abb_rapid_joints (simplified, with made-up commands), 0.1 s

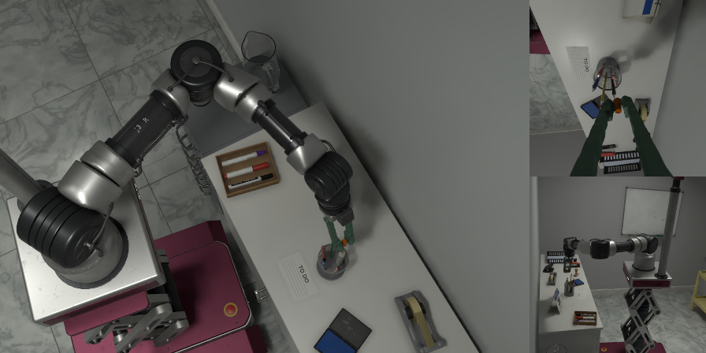R joints -38 86 -81 103 -95 -61 12, 577 -155 209, 7 -32 -94, 97 24 -1, 14. Torso joints 344. Camera 330 -436 1561, 9 35 -93, 94 -35 -4
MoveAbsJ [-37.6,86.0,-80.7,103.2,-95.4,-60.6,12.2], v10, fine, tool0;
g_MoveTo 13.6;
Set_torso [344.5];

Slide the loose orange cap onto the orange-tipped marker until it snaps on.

MoveAbsJ [-36.6,87.7,-78.6,102.2,-93.1,-58.6,12.1], v150, fine, tool0;
g_MoveTo 7.7;
